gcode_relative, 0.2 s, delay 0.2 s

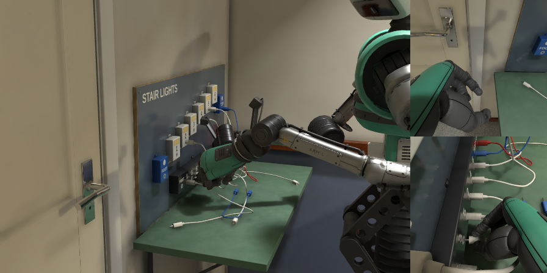R 594 -141 883, 66 7 -75, -21 -94 -27, 0, tips 7 38 124, 17 55 127, 7 45 63, -10 43 56, -22 42 51. L 402 313 1032, 16 -57 -81, -96 -28 0, 14, tips 15 -26 124, 15 -67 126, 7 -43 74, -10 -40 66, -21 -39 60. Base. Camera 102 1349 1389, 29 -93 -23, -95 -30 1

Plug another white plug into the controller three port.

T1 G91 G1 X4.7 Y0.3 Z0.9
T2 G91 G1 X0.0 Y0.0 Z0.0 A0.0 B0.0 C0.0 S13.9
